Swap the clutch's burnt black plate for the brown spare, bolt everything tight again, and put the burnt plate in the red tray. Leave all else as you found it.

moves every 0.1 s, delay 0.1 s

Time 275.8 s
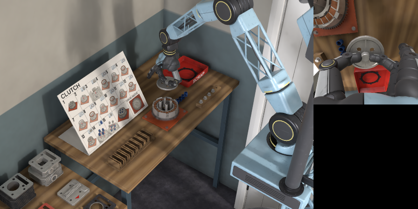C541 R518858712497600503434496575017t500478657i530600675m500518659r470599675e573714640

R498480477500532500500
R499484473500533500500
R498487469499533500500
R498492465499532499500e492491466
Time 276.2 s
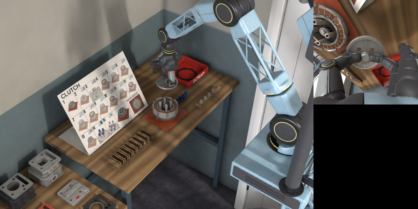C541 R517850703499600504474496596017t500478657i530599675m500518660r470599675e572708628

R497496461500532499500
R497500458500532499500
R497500457500532500500
R498501461500531500500
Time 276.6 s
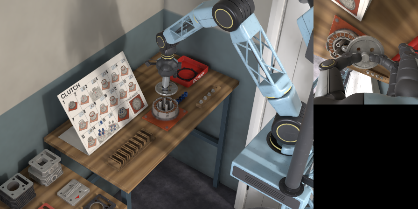C541 R516848687501600504519496598017t500478657i530599675m500518660r470599675e569704614

R498502465499528500500
R498504474499522500500
R499504484500514499500
R500502492500508499500
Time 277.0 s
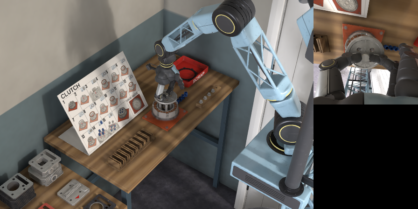C541 R515849674501600503553497585017t500478657i530599675m500518660r470599675e568703604

hold
hold
hold
hold
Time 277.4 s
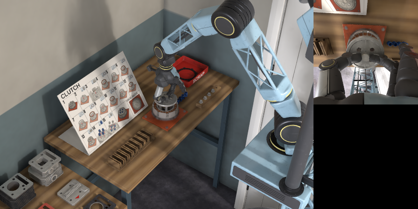C541 R515850671502600503562496579017t500478657i530599675m500518660r470599675e567703602

R500501500
R500503500
R499505499500501500500
R499505499
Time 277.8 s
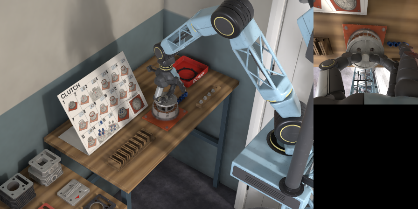C541 R515851671502600503561496579017t500478657i530599675m500518660r470599675e566703602

R500505500
R501504500
R501503500
R500503500
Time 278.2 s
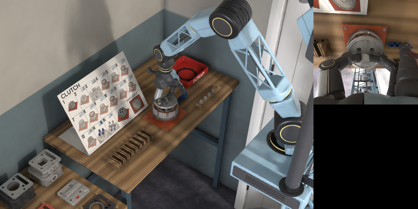C541 R515853671503600503562496578017t500478657i530599675m500518660r470599675e565704602

R500504500
R500505500
R501506500
R500508500
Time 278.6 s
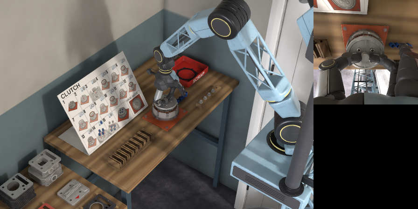C541 R515855671503600503562496578017t500478657i530599675m500518660r470599675e564705603

R500509500
R500509500
R500507500
R500505500500500501500
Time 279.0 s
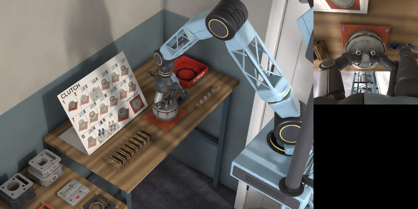C541 R515858671503600503562496578017t500478657i530599675m500518660r470599675e562706604

R500502500
hold
R500501500
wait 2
Rt500508496m500485492
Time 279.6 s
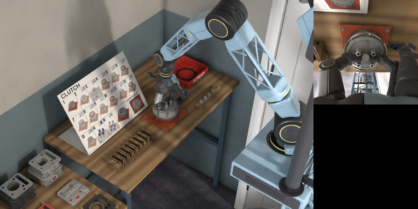C541 R515859671502600503562497578017t500478657i530599675m500519660r470599675e562707605

Rt500500501m500499500
Rt500499500m500500501
Rt500499500m500501500
R500500500t500499500
R500497500t500499500
R500493500t500496500m500503500
R500488500t500495499m500503499
